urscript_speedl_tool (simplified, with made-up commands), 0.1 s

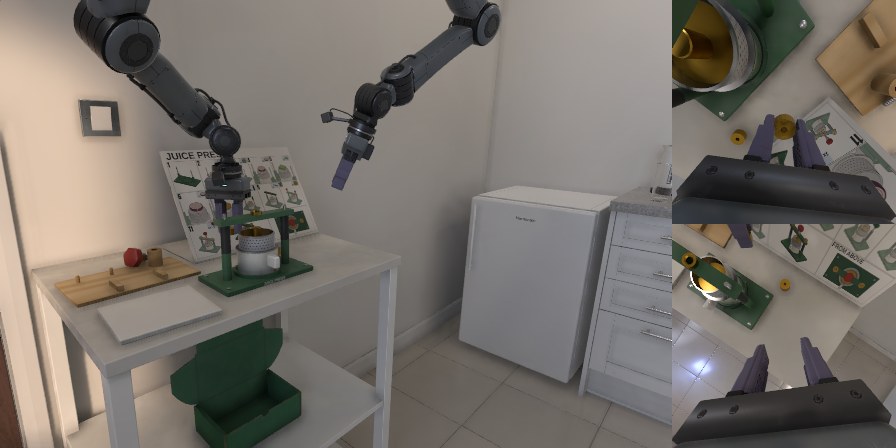R 8 134 993, -38 92 6, 2 -6 100, 46. L -255 245 954, 0 100 1, -99 0 16, 29. Base. Camera 334, 0 24 97, 100 -1 0

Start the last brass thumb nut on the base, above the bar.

right: speedl(in_tool([0.063, 0.019, 0.113, 0.06, -0.21, -0.83]), a=5)
right: rq_move(130)
left: speedl(in_tool([0.002, 0.002, -0.194, -0.02, -0.01, -0.63]), a=5)
left: rq_move(255)
set_base([0.000, 0.000, 0.00])
